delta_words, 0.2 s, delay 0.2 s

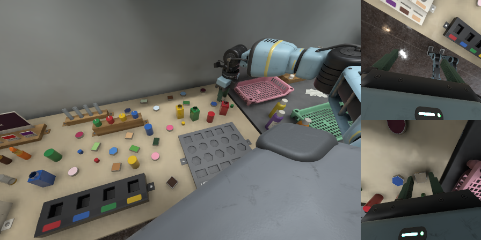R 212 459 541, -2 100 1, 72 0 70, 40. L -422 282 -99, 0 100 0, 85 0 53, 110. Base. Head -32 50. Camera 1260, 0 77 64, 100 0 0

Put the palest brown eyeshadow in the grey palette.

R down 2 tipaway 0 close 15 L right 0 B500500500
